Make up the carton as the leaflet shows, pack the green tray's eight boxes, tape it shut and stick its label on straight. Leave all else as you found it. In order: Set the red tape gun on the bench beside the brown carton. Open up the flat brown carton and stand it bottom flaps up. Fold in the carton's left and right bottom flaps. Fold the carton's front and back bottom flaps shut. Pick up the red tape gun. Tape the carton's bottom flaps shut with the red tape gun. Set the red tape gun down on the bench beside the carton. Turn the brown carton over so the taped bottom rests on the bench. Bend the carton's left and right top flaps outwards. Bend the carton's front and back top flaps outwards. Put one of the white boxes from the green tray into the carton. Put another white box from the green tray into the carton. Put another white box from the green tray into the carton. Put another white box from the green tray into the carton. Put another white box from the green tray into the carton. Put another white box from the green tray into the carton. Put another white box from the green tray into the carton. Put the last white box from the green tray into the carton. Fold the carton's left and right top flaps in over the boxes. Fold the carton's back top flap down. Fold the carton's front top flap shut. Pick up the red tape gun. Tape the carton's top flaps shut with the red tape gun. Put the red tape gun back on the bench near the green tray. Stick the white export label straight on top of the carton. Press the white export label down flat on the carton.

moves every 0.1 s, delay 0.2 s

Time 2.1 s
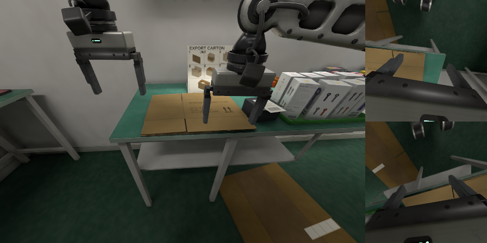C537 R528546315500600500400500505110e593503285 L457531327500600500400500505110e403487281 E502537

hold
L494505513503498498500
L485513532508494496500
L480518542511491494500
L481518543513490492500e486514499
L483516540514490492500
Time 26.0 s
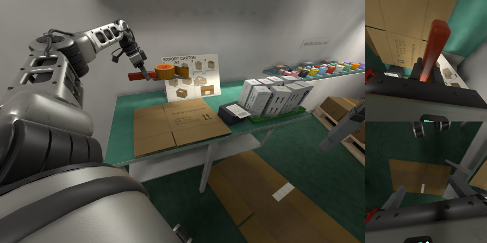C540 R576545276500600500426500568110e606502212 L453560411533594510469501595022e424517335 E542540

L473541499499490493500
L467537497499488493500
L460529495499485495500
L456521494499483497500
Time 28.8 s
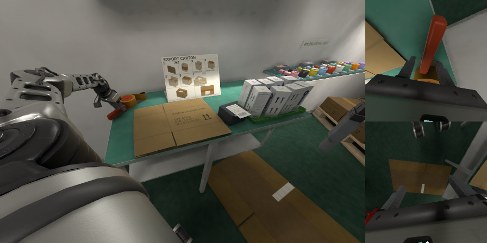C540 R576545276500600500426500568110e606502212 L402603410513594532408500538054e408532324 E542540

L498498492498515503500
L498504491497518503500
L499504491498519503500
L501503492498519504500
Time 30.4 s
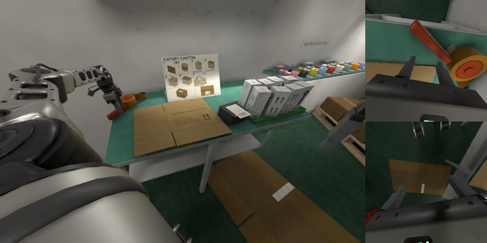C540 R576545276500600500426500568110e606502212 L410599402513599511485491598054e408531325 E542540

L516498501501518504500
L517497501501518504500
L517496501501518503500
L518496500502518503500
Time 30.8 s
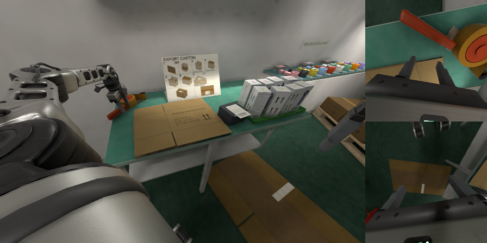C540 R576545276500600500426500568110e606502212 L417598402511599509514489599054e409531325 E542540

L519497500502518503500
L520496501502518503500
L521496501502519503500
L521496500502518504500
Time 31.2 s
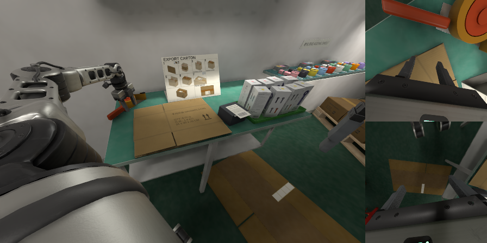C540 R576545276500600500426500568110e606502212 L425597402508599509541488590054e410530326 E542540

L521496500503518504500
L522495500503518503500
L523495500503518503500
L524495499503518503500
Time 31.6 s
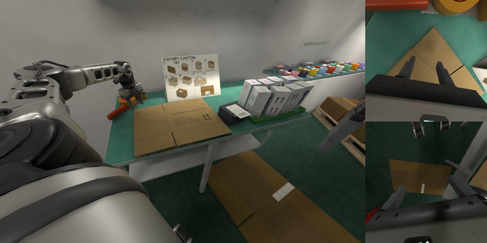C540 R576545276500600500426500568110e606502212 L434595402505599511566488574054e411530327 E542540

L524495498503518503500
L524495498504518503500
L523495498504517503500
L514497499502510502500
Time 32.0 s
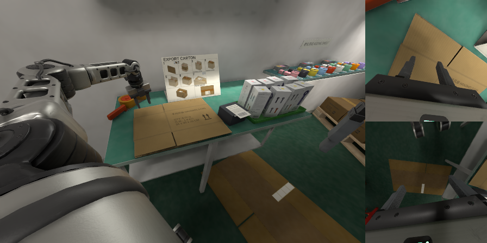C540 R576545276500600500426500568110e606502212 L445592401504599515584489553054e412530328 E542540

hold
hold
hold
L511498498502508502500
L522495496503516503500
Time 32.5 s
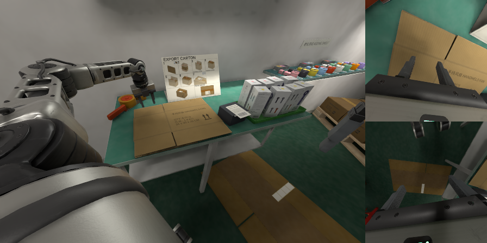C540 R576545276500600500426500568110e606502212 L450591401504598517590489541054e413529329 E542540

L527494496504518503500e505495503
Re500498500 L526495496505518504500e505494503
L526495494505518504500
L527495493504517503500
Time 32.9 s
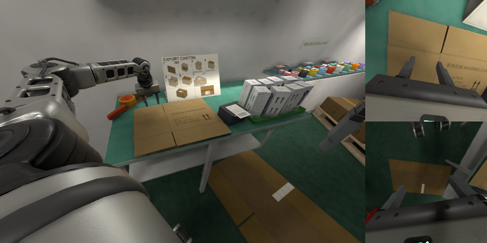C540 R576545276500600500426500568110e606502212 L458590399504598521597491523054e414529330 E542540

L528495493505517503500
L527496492505518504500
L527496490505518504500
L528496489505517504500
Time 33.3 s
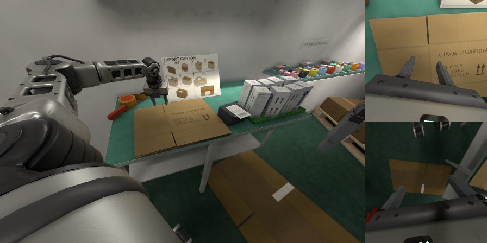C540 R576546276500600500426500568110e606502212 L470588396505596527600496496054e416528331 E542540

L527496488505517504500
L527497488506518504500
L528497487506518503500
L527498485506517504500
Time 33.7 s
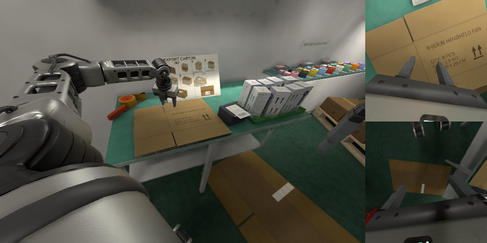C540 R576546276500600500426500568110e606502212 L482586391507594533595504469054e419527333 E542540

L527499483506517504500e509494504
L527499482506517504500
L527499482506517504500
L526501480506517505500
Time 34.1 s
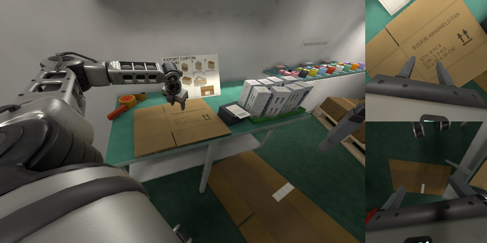C540 R576545276500600500426500568110e606502212 L494585385511591540582514445054e423525335 E542540

L526502478507516505500
L526503476507516505500
L526504475507517505500
L526505474507517505500
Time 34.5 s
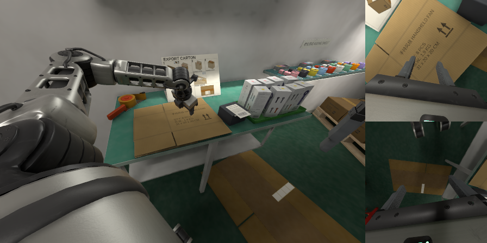C540 R576545276500600500426500568110e606501212 L506585376515588546564526428054e428524337 E542540

L525507472507516505500
L524508471507516505500e523497507
L523510469507516506500e528497507
L523511467507516506500e530500507
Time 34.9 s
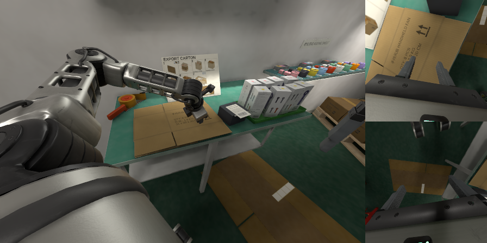C540 R576545276500600500426500568110e606501212 L517587364521584551542539418054e436524340 E542540

L523514465507516506500e533504506
L522516463508516506500e540505504
L521520461508515507500
L520521461508515507500
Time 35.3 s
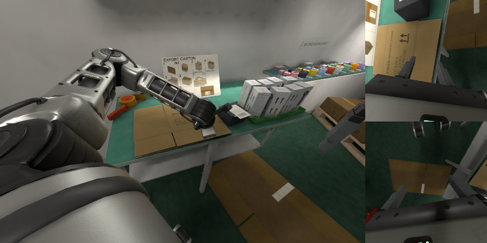C540 R576545276500600500426500568110e606502212 L528593349527580554517551416054e450524343 E542540

L517523462507514506500
L514521466505512505500
L509515477504508504500
L505508488502504503500e517503496
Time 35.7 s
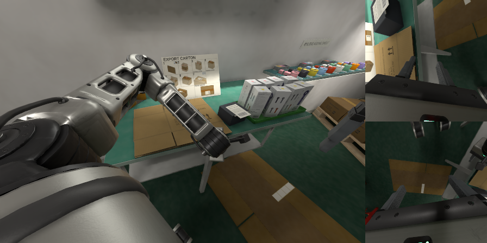C540 R576545276500600500426500568110e606501212 L536602332532576557492562422054e470529343 E542540

L502503495
L501501499500501500500
hold
hold
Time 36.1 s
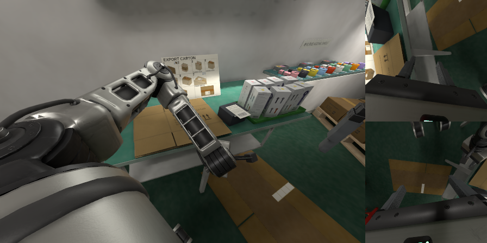C540 R576545276500600500426500568110e606502212 L539606325533575557483564425054e478532341 E542540

R500499500 L499499500
R500495500e500497500 L500495500e500494500
R500487500e500489500 L500487500e501487500
R500480500e500481500 L500480500e500481500
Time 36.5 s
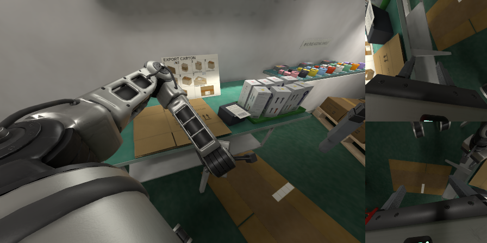C540 R576545276500600500426500568110e606502212 L539606325533575557483564425054e478532341 E542540

R500475500e499477500 L500475500e499477500
R500476500e499479500 L500476500e499478500
R500481500e500482500 L500480500e500481500
R500482500e500482500 L500482500e500482500
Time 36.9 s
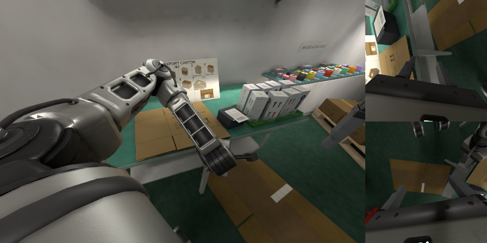C540 R576543276500600500426500568110e606502212 L539604325533575557483564425054e478532341 E542540

R500485500e501483500 L500485500e501484500
R500492500e501488500 L500492500e502489499
R500499500
hold
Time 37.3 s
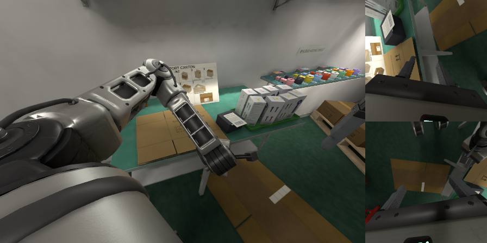C540 R576544276500600500426500568110e606502212 L539605325533575557483564425054e478532341 E542540

hold
hold
hold
B500500504
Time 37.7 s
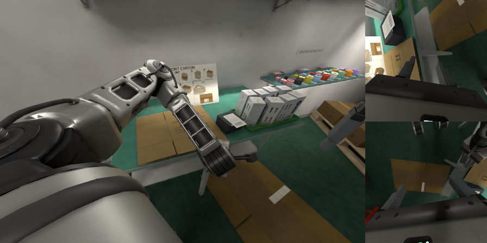C540 R576545276500600500426500568110e606501212 L539606325533575557483564425054e478531341 E542540

B500500512
B499500522
B498500532
R499500500 L499500500 B497500541
L499500501500499500500 B497500549
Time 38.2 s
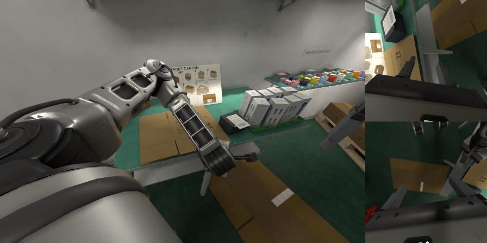C540 R576545276500600500426500568110e606501212 L539606325533575557483564425054e478531341 E542540

B497500557
R500500501 B496500564
B495500569
B495499572
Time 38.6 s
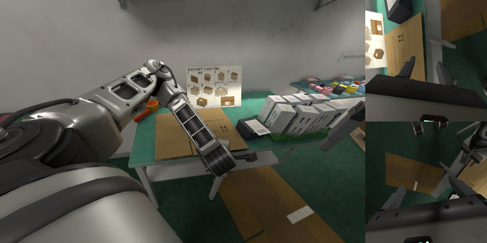C540 R575545276500600500426500568110e606501212 L539606325533575557483564425054e478531341 E542540

L499500500 B496499575
R500500500 B496500578
B495500578
B495500577
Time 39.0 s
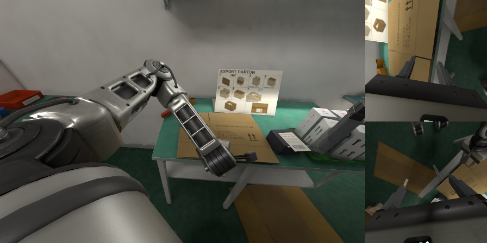C540 R575545277500600500426500568110e606501212 L539606325533575557483564425054e478531341 E542540

B495499575
B496499572
B496500567
B496500561
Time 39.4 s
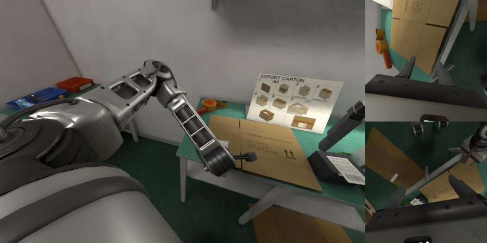C540 R575545277500600500426500568110e606501212 L539606325533575557483564425054e478531341 E542540

B497500554
L501499499 B497500546
R501500499 B498500537
B498500528
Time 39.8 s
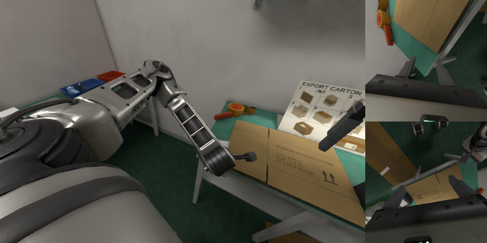C540 R575545277500600500426500568110e606501212 L539606325533575557483564425054e478531341 E542540

B499500519
L501500500 B500500509
R501500500
hold
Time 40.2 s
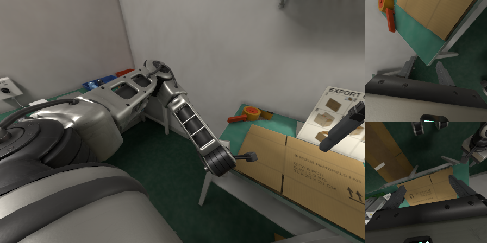C540 R575545276500600500426500568110e606501212 L539606325533575557483564425054e478531341 E542540

hold
hold
hold
hold
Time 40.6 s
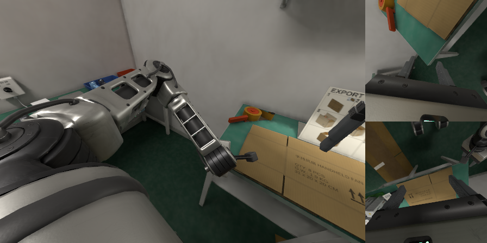C540 R576545276500600500426500568110e606501212 L539606325533575557483564425054e478531341 E542540

E488500
E462500
E429500
E400500
E384500
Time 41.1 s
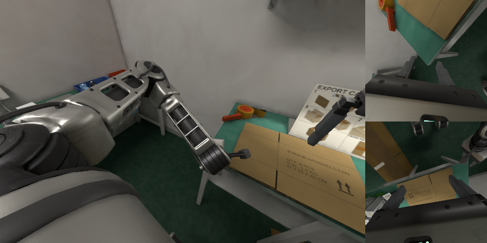C540 R571545283500600500421500561110e607501222 L530606328527575560490564424054e468531339 E537540

E385500
E404500
E438500
hold
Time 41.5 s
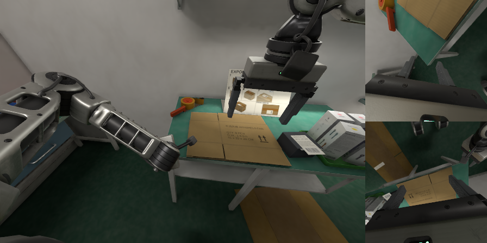C540 R538545312500600500401500517110e598501274 L481606332496575566527564428054e421531313 E509540

hold
hold
hold
hold
